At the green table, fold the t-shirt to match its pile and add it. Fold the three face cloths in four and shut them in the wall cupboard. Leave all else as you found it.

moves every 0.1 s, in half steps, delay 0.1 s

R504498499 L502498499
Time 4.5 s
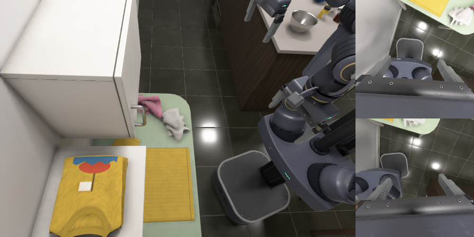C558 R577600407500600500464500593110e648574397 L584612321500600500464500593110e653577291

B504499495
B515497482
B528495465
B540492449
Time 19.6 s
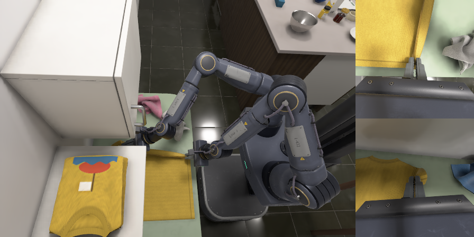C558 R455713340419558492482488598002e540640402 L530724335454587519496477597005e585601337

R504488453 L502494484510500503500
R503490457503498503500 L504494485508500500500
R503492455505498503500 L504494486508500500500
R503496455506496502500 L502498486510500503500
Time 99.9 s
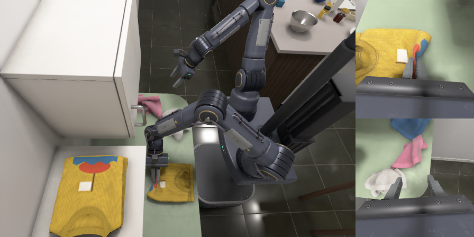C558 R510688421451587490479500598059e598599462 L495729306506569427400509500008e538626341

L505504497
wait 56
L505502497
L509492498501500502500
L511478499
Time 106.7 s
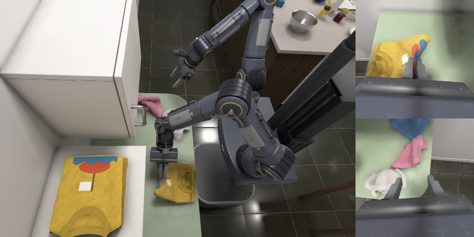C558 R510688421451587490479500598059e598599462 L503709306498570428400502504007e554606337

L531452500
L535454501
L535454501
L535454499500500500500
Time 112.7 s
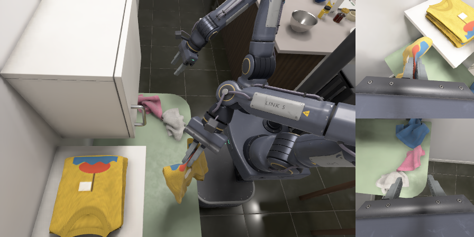C558 R510666421451587490479500598059e598577462 L517636298453570446425500566007e603566286

L496452482499524502500
L499452481500526500500
L499454481500524500500
L498454483500524500500
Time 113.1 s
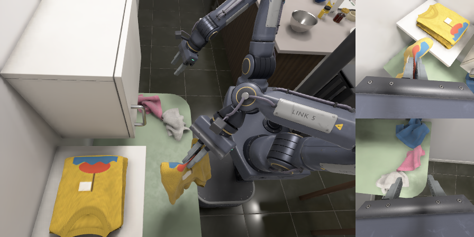C558 R510666421451587490479500598059e598577462 L516626294444570456438500578007e615569280

L494452482500526500500
L490450477500524500500
L485450469499524502500
L484450467499526502500
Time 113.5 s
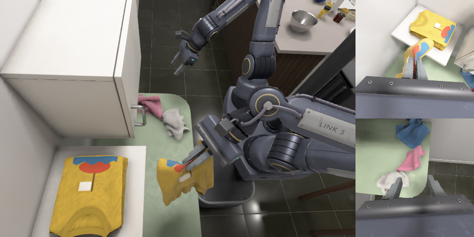C558 R510666421451587490479500598059e598577462 L514615289436570467454499589006e623572276

L484450467498526499500
L483450469498524499500
L483450469500524500500
L483450469500526500500
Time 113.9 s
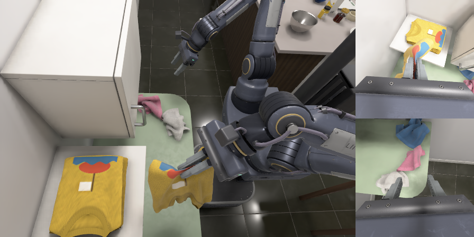C558 R510666421451587490479500598059e598577462 L510604282431570479471500596006e625573275

L482450466499526502500
L477456469499522502500
L468464473498518499500
L454478480498512499500
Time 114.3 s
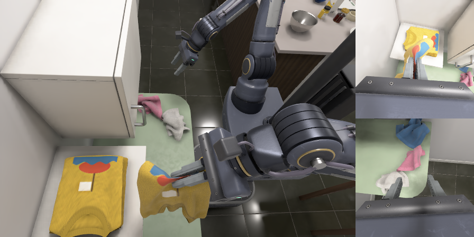C558 R510666421451587490479500598059e598577462 L504595275429570491487500599006e622572275

L441488482499508502500
L438492484499506502500
L439490482500506500500
L440492484500506500500
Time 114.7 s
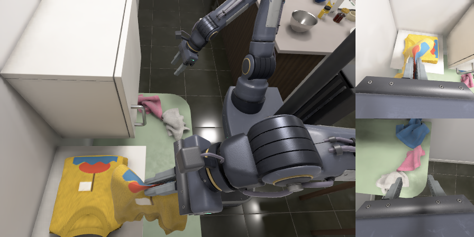C558 R510666421451587490479500598059e598577462 L490593271428570495493500600006e608567282

L438492484499506502500
L438494486499506502500
L438498486
L438502490
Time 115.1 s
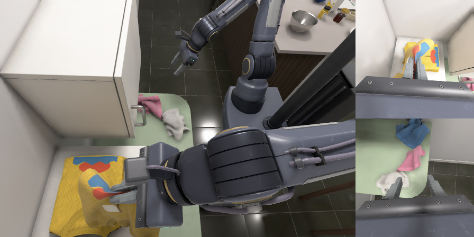C558 R510666421451587490479500598059e598577462 L476592268428570498496500600006e592566290

L438502492
L437502494
L436504494
L436504492
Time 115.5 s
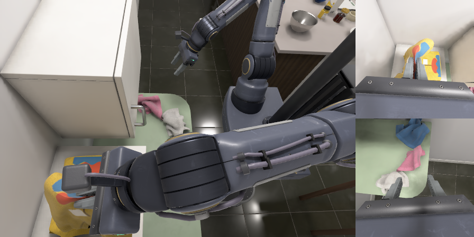C558 R510666421451587490479500598059e598577462 L461593266428570498496500600006e576569293

L440504493
L458504495
L476500496
L492496498
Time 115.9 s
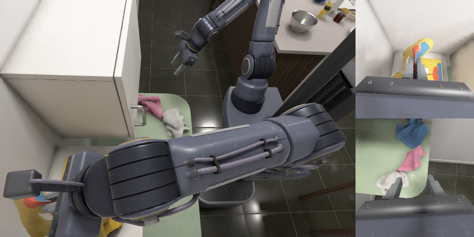C558 R510666421451587490479500598059e598577462 L451594265428570497496500600006e564575293

hold
hold
hold
hold
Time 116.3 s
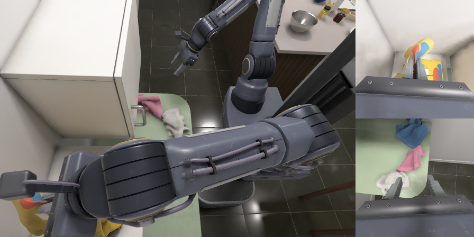C558 R510666421451587490479500598059e598577462 L450594265428569497496500600006e564575293

hold
L504496501
hold
hold
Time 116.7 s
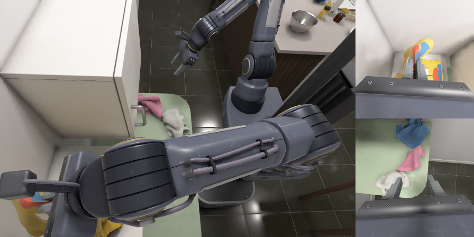C558 R510666421451587490479500598059e598577462 L451594265428569497496500600006e564575293

hold
hold
hold
hold
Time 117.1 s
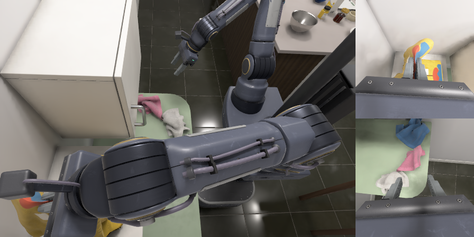C558 R510666421451587490479500598059e598577462 L451594265428569497496500600006e564575293

hold
hold
hold
hold
hold
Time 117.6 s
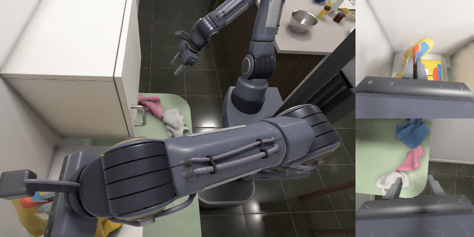C558 R510666421451587490479500598059e598577462 L451594265428569497496500600006e564575293

hold
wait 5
L502496492
L503496482
L504500476
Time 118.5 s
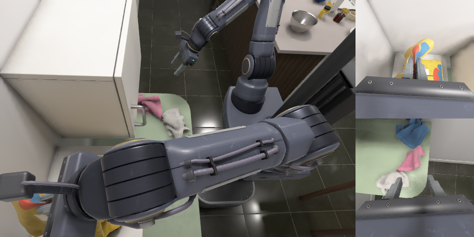C558 R510666421451587490479500598059e598577462 L450594263428569497496500600006e563576292

L506504479
L503514497498502499500e498498506
L502524515
L502526525496500499500
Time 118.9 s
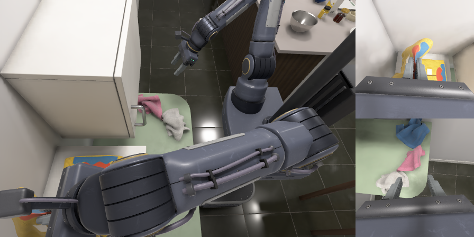C558 R510666421451587490479500598059e598577462 L450597262428570498497501600006e563575293

L503526528494500500500
L503524530494500500500
L503522530494500500500
L501520529494500500500
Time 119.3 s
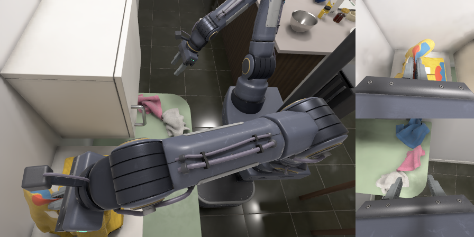C558 R510666421451587490479500598059e598577462 L450603269428569494497505600006e567572296

L501520529494500498500
L503522530494500498500
L503524530494500500500
L502526525496500501500
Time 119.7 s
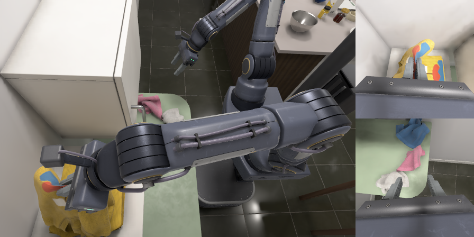C558 R510666421451587490479500598059e598577462 L450608275428569491496510599006e568571300

L502526525496500499500
L501528527496500499500
L502526525496502501500
L502526523496502501500
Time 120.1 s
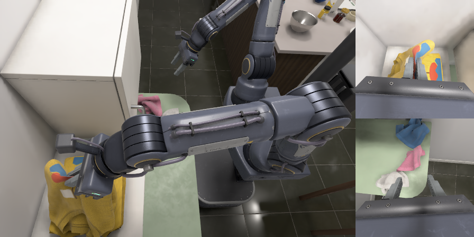C558 R510666421451587490479500598059e598577462 L450615281428569489497513599006e569570303

L502528523
L502530523498500499500
L503532521498500499500
L501532519496500499500
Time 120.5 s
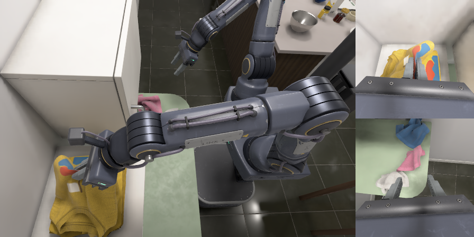C558 R510666421451587490479500598059e598577462 L450621286428569488497515599006e569570306

L501532519
L501532521498500501500
L501530519498500501500
L504532518496500499500
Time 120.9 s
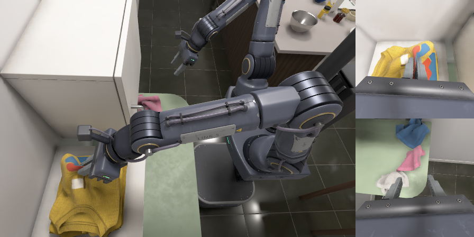C558 R510666421451587490479500598059e598577462 L450629290428568486497517599006e567570309

L502532515
L502532515498500499500
L502536515496500501500
L502536515
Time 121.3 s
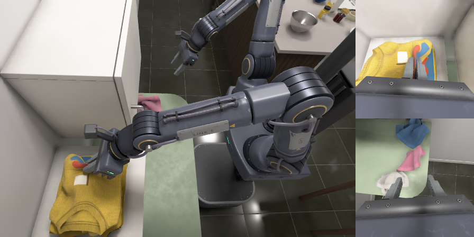C558 R510666421451587490479500598059e598577462 L450636294429568484496519598006e565571313

L502532515
L501524511498500499500
L503512505
L503506503
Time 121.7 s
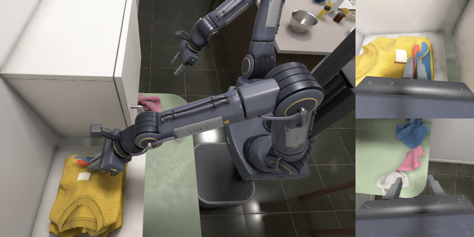C558 R510666421451587490479500598059e598577462 L449642297429568483496521598006e564572316

hold
hold
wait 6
L502504499504500501500
L502508501506500500524
